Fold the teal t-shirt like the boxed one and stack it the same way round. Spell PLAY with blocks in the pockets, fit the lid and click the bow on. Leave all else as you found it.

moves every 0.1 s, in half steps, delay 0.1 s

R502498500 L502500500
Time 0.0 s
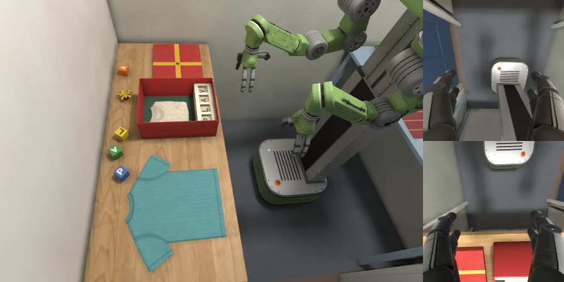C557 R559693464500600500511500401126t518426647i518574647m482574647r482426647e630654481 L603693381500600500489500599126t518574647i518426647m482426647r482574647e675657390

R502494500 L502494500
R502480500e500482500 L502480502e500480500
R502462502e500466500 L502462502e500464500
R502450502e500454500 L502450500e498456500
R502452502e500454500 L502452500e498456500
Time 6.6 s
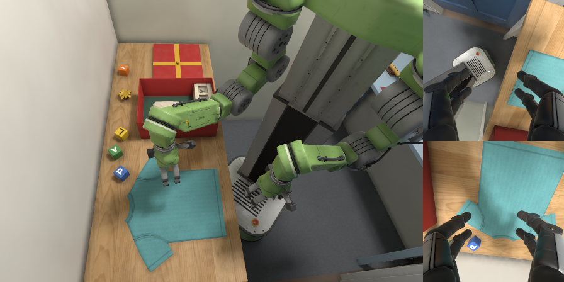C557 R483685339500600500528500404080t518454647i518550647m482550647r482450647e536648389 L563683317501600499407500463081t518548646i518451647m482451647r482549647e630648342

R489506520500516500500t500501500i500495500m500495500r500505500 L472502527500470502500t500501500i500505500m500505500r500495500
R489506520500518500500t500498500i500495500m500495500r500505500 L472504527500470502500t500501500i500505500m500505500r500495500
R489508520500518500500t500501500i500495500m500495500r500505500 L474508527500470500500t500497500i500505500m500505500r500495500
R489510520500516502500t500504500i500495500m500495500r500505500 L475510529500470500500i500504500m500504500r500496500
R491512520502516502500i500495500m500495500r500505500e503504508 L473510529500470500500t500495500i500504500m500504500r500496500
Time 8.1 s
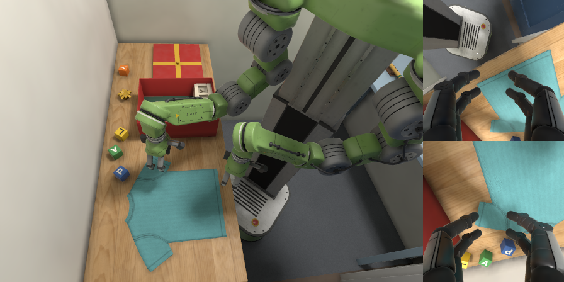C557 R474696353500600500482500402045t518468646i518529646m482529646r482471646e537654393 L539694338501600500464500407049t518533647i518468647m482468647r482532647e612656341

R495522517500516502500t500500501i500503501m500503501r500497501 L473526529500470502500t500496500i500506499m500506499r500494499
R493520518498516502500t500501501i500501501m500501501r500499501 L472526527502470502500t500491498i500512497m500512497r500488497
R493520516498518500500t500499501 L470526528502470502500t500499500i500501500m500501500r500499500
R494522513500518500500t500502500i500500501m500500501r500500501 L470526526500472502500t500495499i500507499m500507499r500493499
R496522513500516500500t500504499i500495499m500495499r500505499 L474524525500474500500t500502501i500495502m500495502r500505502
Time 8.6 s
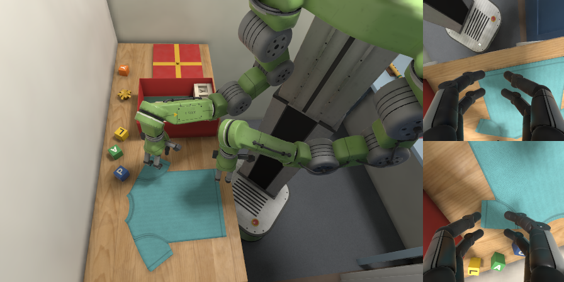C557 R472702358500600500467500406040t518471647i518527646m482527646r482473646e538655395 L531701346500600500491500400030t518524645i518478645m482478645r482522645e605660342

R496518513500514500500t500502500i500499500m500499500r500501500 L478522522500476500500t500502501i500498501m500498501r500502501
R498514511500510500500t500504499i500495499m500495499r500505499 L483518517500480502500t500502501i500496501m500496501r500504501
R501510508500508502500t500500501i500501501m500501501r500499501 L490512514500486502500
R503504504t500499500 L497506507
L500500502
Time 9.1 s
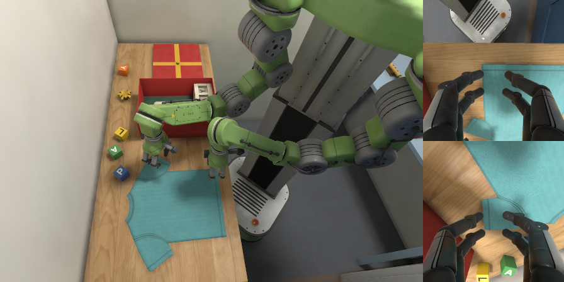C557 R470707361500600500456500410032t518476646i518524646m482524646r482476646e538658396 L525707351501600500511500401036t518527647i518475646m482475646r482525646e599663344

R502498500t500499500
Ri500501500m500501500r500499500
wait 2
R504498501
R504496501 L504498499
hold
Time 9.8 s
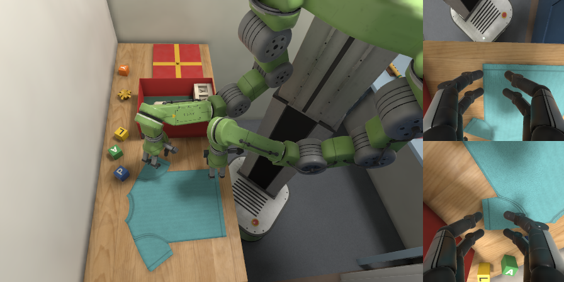C557 R471707361499600500455500410036t518474647i518526647m482526647r482474647e538658396 L525707351500600500511500401036t518526647i518474646m482474646r482526646e599663344

hold
L504500501
hold
R502506500 L502508500
R498522502 L500520500
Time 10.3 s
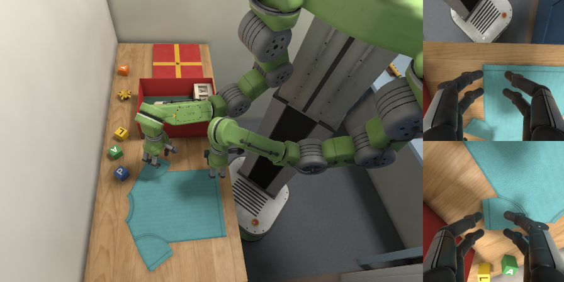C557 R471707361499600500455500410036t518474647i518526647m482526647r482474647e538658396 L525707351500600500511500401036t518526647i518474646m482474646r482526646e600663344

R494532503 L500532500
R492536503500500500500 L498536500
R492536501 L498536500
R494536501 L500536500
R496526503 L502528500
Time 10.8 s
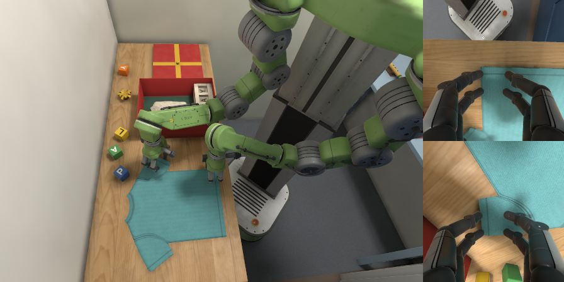C557 R469716361500600500455500410036t518474647i518526647m482526647r482474647e537661395 L524716351501600500511500401036t518526647i518474646m482474646r482526646e600666344

R500512502
hold
hold
hold
R502502500 L502504500
R502504500 L502506500
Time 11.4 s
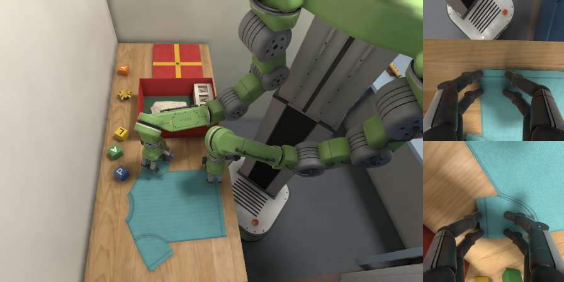C557 R468719361500600500456500410036t518474647i518526647m482526647r482474647e537663395 L524719351500600500511500401036t518526647i518474646m482474646r482526646e600667344

R502504500 L502504500
hold
hold
R502504502 L502504502
R502506502 L502506502
Lr500501501
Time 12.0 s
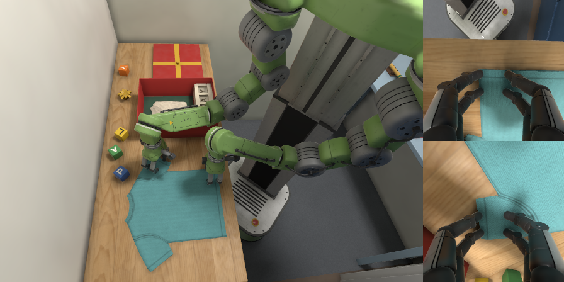C557 R468719361500600500456500410036t518474647i518526647m482526647r482474647e537663395 L524719351500600500511500401036t518526646i518474646m482474646r482526646e600668344

L502506500t500499500
hold
Li500499501
hold
Rm500501499 L502504502m500499501
R502502500t500502501i500498500m500498500r500502500 L502502502t500498500i500501500m500501500r500499500
Rt500505499i500493498m500493498r500507498 Lt500495499i500508498m500507498r500493498
Rt500511497i500483495m500483496r500517495 Lt500488497i500517495m500517495r500482495
Rt500516494i500477492m500477492r500522492 Lt500484495i500523492m500523492r500477492
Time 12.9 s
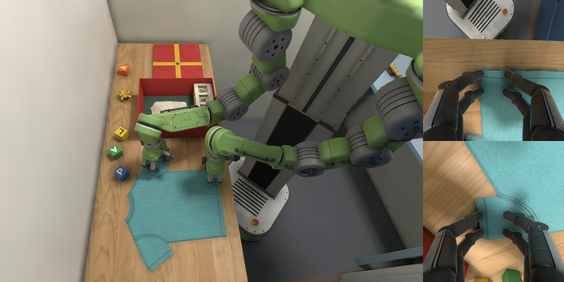C557 R468719361500600500456500410033t518475647i518524646m482524646r482476646e537663395 L524719351500600500511500401032t518524646i518476646m482476646r482525646e600668344

Rt500510497i500486496m500486496r500514496 Lt500489497i500515496m500515496r500485496
Rt500503500i500497500m500496500r500503500 Lt500497500i500504500m500504500r500496500
Rt500499502i500503503m500501502r500499503 Li500499502
Rt500497502i500505503m500503502r500497503 Lt500502501i500497502m500498501r500501501
Rt500494502i500509503m500508503r500493503 Lt500505502i500492503m500493503r500507503
Rt500492502i500512503m500512503r500489503 Lt500509502i500487503m500489503r500511503
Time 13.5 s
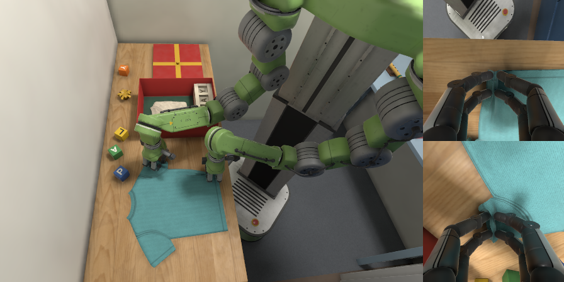C557 R468720361500600500456500410008t518486644i518510644m482510644r482490644e537663395 L524720351500600500511500401006t518513644i518491643m482490643r482510643e600668344

Rt500493502i500511502m500511502r500489502 Lt500509503i500488503m500489503r500512503
Ri500507502m500508502r500490502 Lt500508502r500510502
Rt500500501i500503501m500504501r500494501 Lt500503502i500497501m500497501r500506502
Rt500502499i500499500m500499500r500501500 Lt500502501m500498501
Rt500506498i500492498m500492498r500509498 Lt500495499i500506499m500506499r500494499
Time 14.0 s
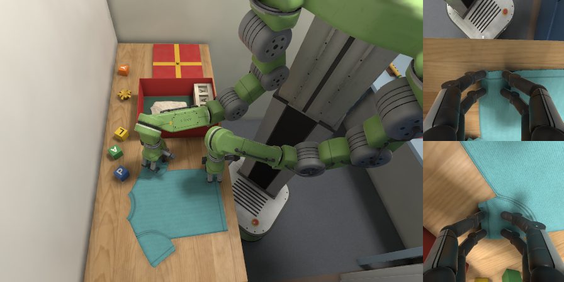C557 R468719361500600500456500410025t518480647i518520646m482520646r482479646e537663395 L524719351500600500511500401026t518522647i518479646m482479647r482522647e600668344

Rt500509497i500487496m500486496r500515496 Lt500490497i500513496m500513496r500486496
Rt500509497i500486495m500486495r500514495 Lt500487495i500518493m500518493r500482493
Rt500512496i500482493m500482493r500518493 Lt500485494i500520491m500521491r500479491
R502498502t500507498i500490497m500490497r500510497 Lt500492497i500511496m500511496r500489496
Ri500494499m500493498r500507498 Lt500495499i500507498
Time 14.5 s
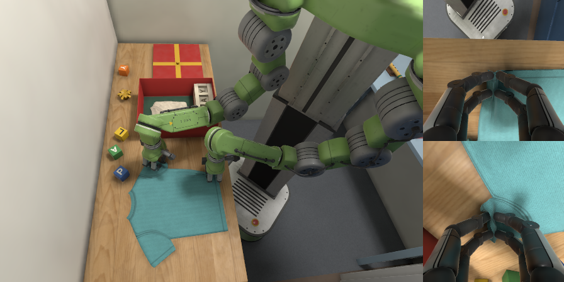C557 R468720361500600500456500410001t518490644i518507642m482508643r482493643e537663395 L524720351500600500511500401001t518510643i518493642m482491643r482509643e600668344

Rt500503500i500497500m500495499r500505499 Lm500508497r500492497
Lt500494499m500509497r500491497
Rt500505499i500494498m500492498r500507498 Lt500489496i500514494m500516494r500484494
Rt500507497i500492496m500490496r500510496 L502500500t500488495i500516493m500518492r500482492
Rt500517491i500478488m500477487r500523487 Lt500478487i500530481m500531480r500469480
Rt500527483i500465475m500463474r500537474 Lt500471482i500537472m500539471r500461471
Rt500529481i500462472m500461470r500539470 Li500538472
Lm500539471r500461471
Lt500472481
Rr500538471 Li500538471
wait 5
Rm500461471
hold
R502498500
R502492498502498500500 L502498500502498502500
R503484495504494499500 L504494497504498501500
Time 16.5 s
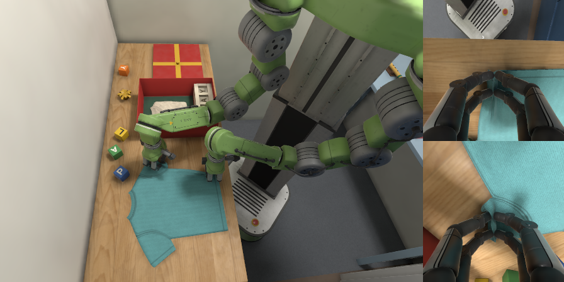C557 R468719361500600501456500410000t518491644i518507643m482508644r482493644e537663395 L524720351500600501512501401000t518509644i518493643m482492644r482508644e600668343

R504476489504492501500 L504492497508500501500
R503470485506490501500 L502490498511500502500
R505468483508488501500 L503488495513500502500
R505466481508486501500 L503488493513500502500
R506472479508484499500 L503488493513500502500
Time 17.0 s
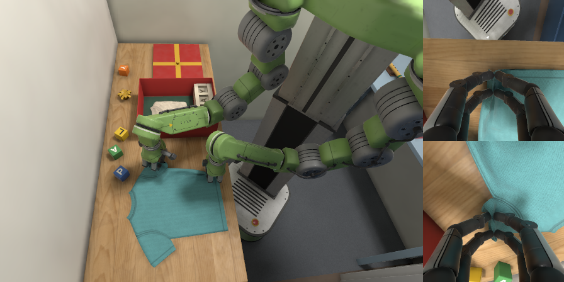C557 R468713358499600506464505407000t519491644i518507643m482508644r482493644e535660393 L525718350499600509512509401000t518509644i518493643m482492644r482508644e601668342

R506474475508482499500 L503490493513500502500
R505478471508476499500 L503492493514500501500
R506480468508472497500 L503494493514500501500
R508482466509472496500 L503494491515500503500
R508482464509472496500 L503494491515500503500
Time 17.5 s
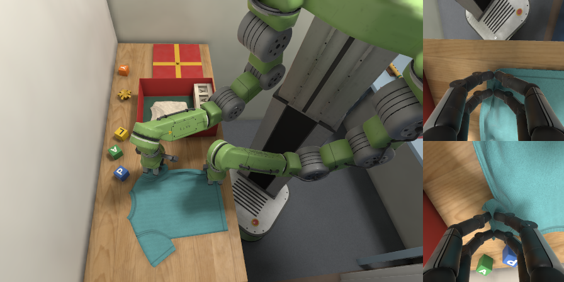C557 R470707350499599514486514402000t519491644i518507643m482507644r482493644e531655388 L524715349497597523511523403000t518509644i518493643m482492644r482508644e602668339

R507486462508470497500 L504496491514500501500
R509490462508470497500 L504498491513500502500
R510492464508472497500 L504498491513500502500t500472482
R508496466508472497500 L503498493514500501500
R508500464507472495500 L503500493514500501500
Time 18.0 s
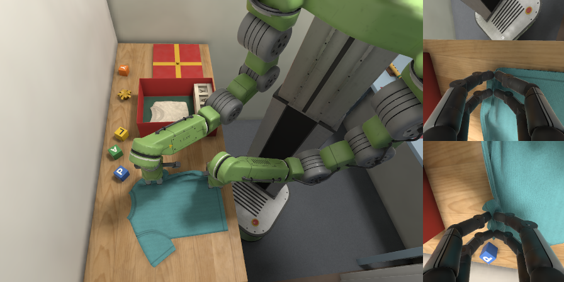C557 R471705341498598520510521403000t519491644i518507643m482506643r482493643e528651382 L525715347496594533511533406000t518509644i518493644m482492644r482508644e603669338

R508504466509472494500 L503500491514500501500
R508506466509472494500 L503498491514500501500
R506508466507472495500 L503498493515500503500
R506510466507472493500 L503500493513500504500
R508512468509472492500 L505500493513500502500
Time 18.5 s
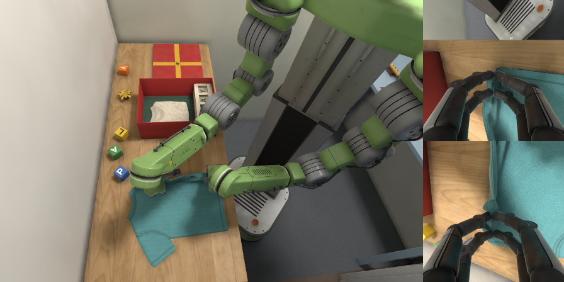C557 R472707332497596528536527410000t519491644i518507643m482506643r482493643e525648374 L525715345495589546510546412000t518508644i518493644m482492644r482508644e603669335

R508512468509472494500 L503500493514500501500
R508514468509474494500 L503502493514500501500
R507516470509478494500e487486462 L503504491514500501500
R507520470509482494500 L505504493514500501500
R505520473509486496500 L503502493514500501500
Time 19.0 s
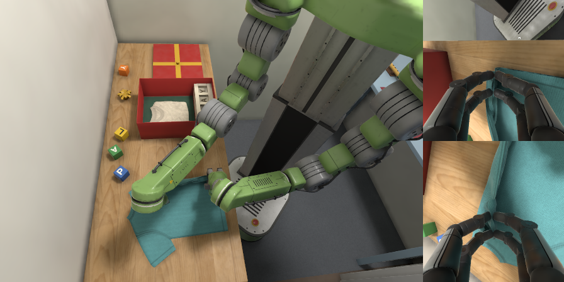C557 R473711324496593536556531424000t519491644i518507643m482506643r482493644e522646365 L525715343494582556510557418000t518508644i518493644m482492644r482508644e602669333

R506520477510488498500 L505498495513500502500
R505516483506490499500
R504512489504492497500
R503504495
R504500499500498500500 L502498502
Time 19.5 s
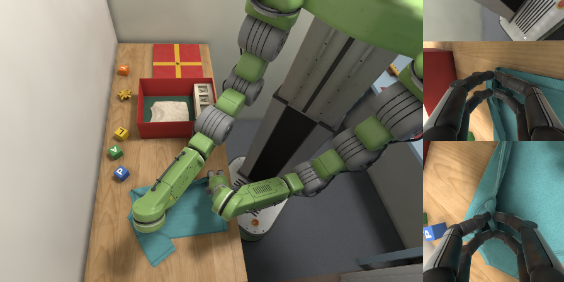C557 R474715319495591542564535431000t519491644i518507643m482506643r482493644e519644357 L526715342493578562509562422000t518508644i518493644m482492644r482508644e602675331

hold
hold
Le498502498
Le498504498
hold
Rt499528482i500463473m500464473r500538472 Lt500473483i500538472m500538472r500462472
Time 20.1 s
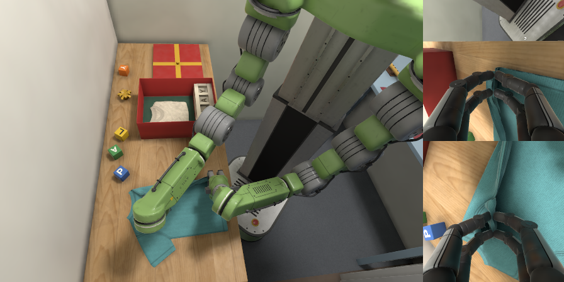C557 R474716319495591541564535432000t519491644i518507643m482506643r482493644e519645357 L526715342493578562509562422000t518508644i518493644m482492644r482508644e602675331

R500498502500504502500t500527484i500465475m500465475r500536474 Lt500474484i500536474m500537474r500463474e498506498
R499500504496508503500t500525485i500467477m500467477r500534476 L502500502496500501500t500476485i500534476m500535476r500465476
R499500504495510505500t500521488i500472482m500472482r500529481 L502498500494500499500t500480489i500529482m500530482r500470482
R501500504495510505500t499519490i500474485m500474485r500527484 L502498500494500499500t500482491i500526485m500527485r500473485
R502500502497510505500t500516493i500479489m500479489r500522488 L502500500494500499500t500486493i500521488m500522488r500478488
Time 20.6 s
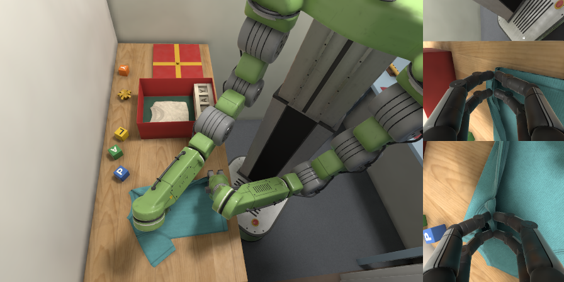C557 R474716319495592540560534428000t519491644i518507643m482506643r482493644e520646358 L526715342493580560509560421000t518508644i518493644m482492644r482508644e602676331

R502500502496510503500t500505498i500493497m500493497r500508497 L504500499494500499500t500496498i500507497m500508496r500492496
R502496500494510503500t500494501i500508502m500508502r500492502 L504498497494500499500t500506502i500493502m500494502r500506502
R502496502492510503500t500495502i500508503m500508503r500492503 L501496496492500499500i500492503r500507502
R502492500495510505500t500489502i500515503m500515503r500485502 L501496496490500500500t500512502i500485503m500486502r500514502
R502490500495510505500t500489501i500513502m500513502r500487501 L503494495490500500500t500509501m500489501r500511501
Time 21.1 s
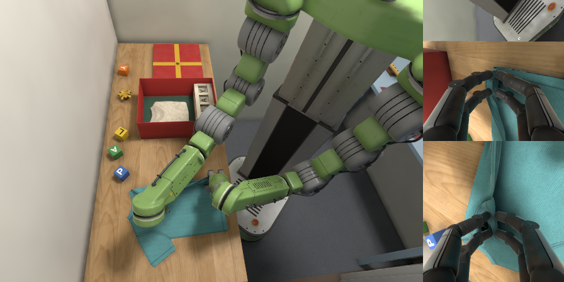C557 R474716319496593536552533421008t519487646i518511645m482511645r482489645e520648360 L526715341494583555510555417008t518513646i518489645m482489646r482511646e602676332

R502490500496508503500t500492500i500509500m500509500r500492500 L503496495494500499500t500506500i500493500m500493500r500507500
Ri500504500 Lm500498500r500502500
Ri500501500m500501500
hold
hold
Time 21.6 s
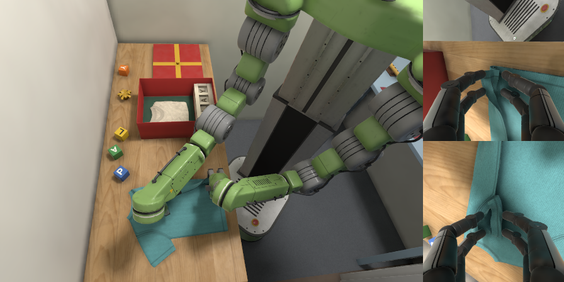C557 R474715319496594534547532418031t519477647i518523647m482523647r482477646e521648361 L526714340494586551510551415027t518521646i518479647m482479646r482521647e601676332

hold
R502496500494502499500t500497500i500503500m500503500r500496500 L503494504490500500500t500504500i500496500m500496500r500504500
R502492500488506500500r500497500 L501492506481500497500t500503500i500497500m500497500r500503500
R502490502484508501500t500494500i500506500m500506500r500493500 L501490508477500498500t500508500i500492500m500492500r500508500
R503492504484508501500t500498500i500502500m500502500r500497500 L501492508477500498500t500502500i500497500m500497500r500503500
R502494502486506501500t500494500i500507500m500507500r500493500 L501494508477500498500t500507500i500493500m500493500r500507500
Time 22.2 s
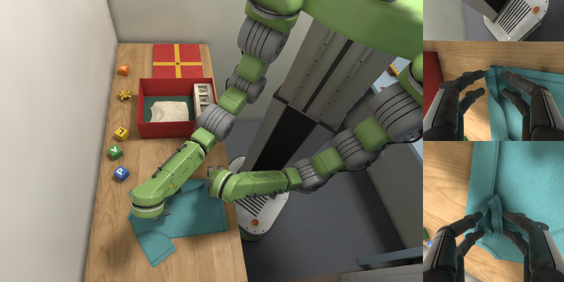C557 R474714319497596528544526414037t519473647i518526647m482526647r482474647e522650364 L526713341495591542511542410034t518525646i518475647m482475647r482525647e601676334

R502496500486506501500t500498500i500503500m500503500r500498500 L499498506477500496500t500502500i500498500m500497500r500503500
R502498500488506500500t500493500i500507500m500507500r500493500 L501498506479500496500t500508500i500492500m500492500r500508500
R502498500488506500500t500498500i500502500m500502500r500498500 L501498508479500498500t500502500i500498500m500497500r500502500
R502498502490506500500t500493500i500507500m500507500r500493500 L502500510477500498500t500507500i500493500m500493500r500507500
R502498502490506500500t500498500i500502500m500502500r500497500 L500500512477500498500t500502500i500497500m500497500r500502500
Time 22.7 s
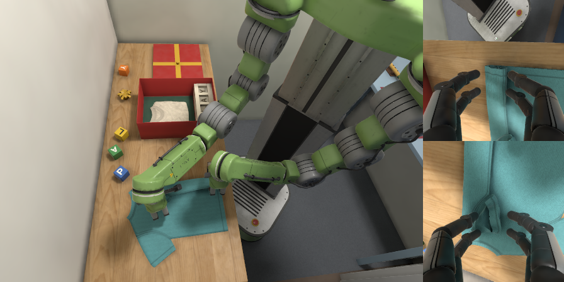C557 R474713318498599516539515409051t519467647i518533647m482533647r482467647e523653369 L526713342498597523512523403050t518533647i518467647m482467647r482533647e600675337

R502500502489506498500t500493500i500507500m500507500r500493500 L500500512477500498500t500507500i500492500m500493500r500508500
R502498500489504498500 L502500510479500498500m500494500
R502498500492502499500i500505500 L501500506487502498500
hold
Lm500499500
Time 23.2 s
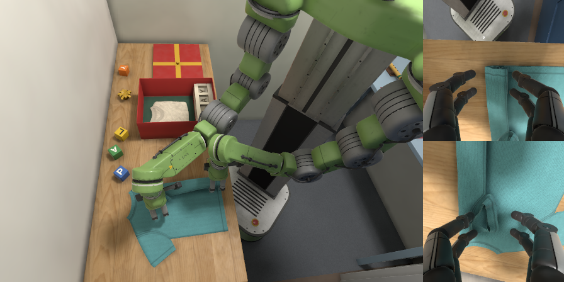C557 R474713318499600507535507407064t519460647i518540647m482540647r482460647e524655372 L526713344500600505512505401064t518540647i518460647m482460647r482540647e599674341

Rr500499500
Re500490498 Le504486499
R504502499500498500500 L503498495
R506504499498496500500 L504494489
R509508496498494500500 L506494479500498500500
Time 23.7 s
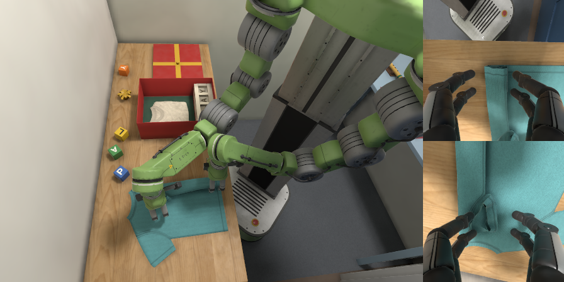C557 R474713318499600507536506407066t519459647i518541647m482540647r482459647e525654372 L525713343500600505511505401065t518541647i518459647m482459647r482541647e600672341

R510506490496492501500 L507490472
R514504485496490499500 L508492466
R515502479496490499500 L508494464
R517500472494490499500 L507496462498500500500
R516500467494490501500i500499500 L507496462m500501500r500499500
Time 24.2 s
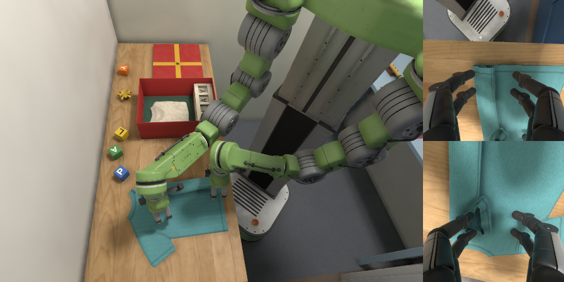C557 R477715315500600504543503410066t519459647i518541647m482540647r482459647e525655372 L527712336500600505512505401065t518541647i518459647m482459647r482541647e600672339

R516498465496492501500 L509498462496500501500
R516496465498492500500r500501500 L509498462i500501500
R516496465498492500500t500506499i500492499m500492499r500508499 L509498462t500495500i500506500m500506500r500494500
R514496463498492500500t500512498i500484497m500483497r500517497 L507498462498500500500t500498500i500502500m500502500r500498500
R512496463500492500500t500520496i500472494m500472493r500528494 L507500462t500495499i500507499m500507499r500493499
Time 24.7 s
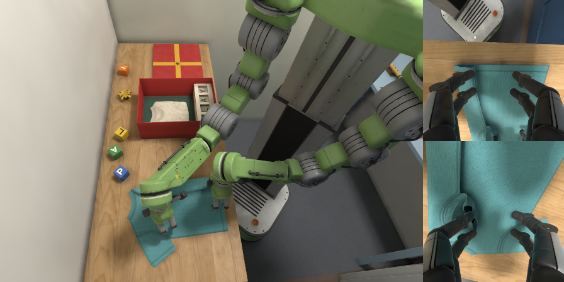C557 R480715305499600501550501413063t519460646i518539647m482539647r482461646e525655368 L528711326499600503512503401063t518540647i518460647m482461647r482539647e601671336

R510494464500492500500t500520496i500473493m500473493r500527493 L507500462496500499500t500489498i500515497m500516497r500484497
R508492464500492500500t500494502i500509503m500510503r500490503 L506500464t500498500i500503500m500503500r500497500
R504492465498494500500t500491504i500515505m500515505r500485505 L506500466t500492500i500510499m500510499r500490499
R501490463498494500500t500488503i500518505m500518505r500482505 L506500468498500500500t500502501i500496501m500495501r500505501
R501490461500494500500t500500501i500504501m500504501r500496501 L506500468t500499501i500500501m500499501r500501501
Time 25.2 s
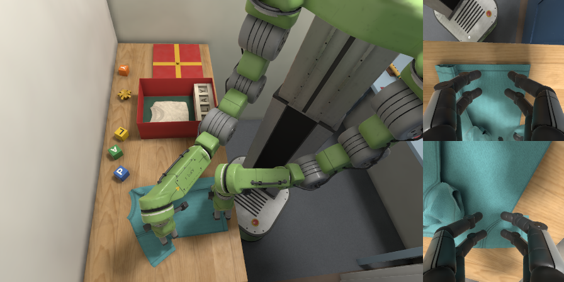C557 R482714295499600501556501417039t519471646i518525646m482525646r482474646e523652361 L530712316500600501512501401046t518532646i518470646m482471646r482529646e601671334

R501492461500494500500 L505502471498500500500t500500501
R499496462498494500500i500497500m500497500r500503500 L505504471t500498501i500502501m500502501r500498501
R500498464498492500500t500503499i500495499m500495499r500505499 L505504473t500497499i500505499m500505499r500495499
R498500464t500511497i500484496m500484496r500516496 L505504473498500500500t500488496i500518495m500518495r500482495
R498502466500494500500t500505500i500496500m500496500r500504500 L504506477t500495500i500504500m500504500r500496500
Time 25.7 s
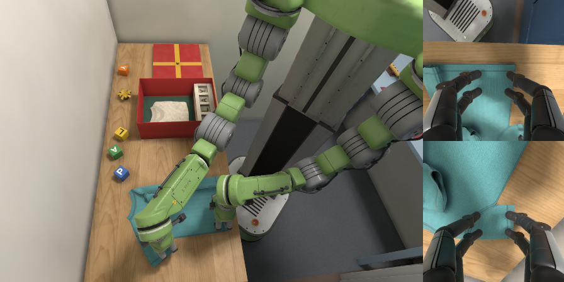C557 R481713285499600500560501420042t519471647i518528647m482528647r482472647e520647352 L531713308500600501512501401041t518529647i518472647m482472647r482528647e601671332

R497504470t500508498i500489497m500489497r500511497 L505506481t500494499i500508498m500508498r500492498
R498504478498496500500t500499501i500503502m500503502r500497502 L503506485t500486496i500518494m500518494r500482494
R499502486t500504499i500494499m500494499r500506499 L504504489t500499500i500501500m500501500r500499500
R501500494t500498502i500505502m500505502r500495502 Lt500504502i500493503m500493503r500507503
hold
